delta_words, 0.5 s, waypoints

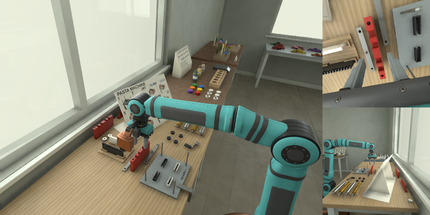R -64 624 668, 0 100 0, 90 0 -44, 45. Base. Camera 740, 3 53 85, 100 -6 0

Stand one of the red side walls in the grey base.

R right 1 down 8 near 1 tipaway 0
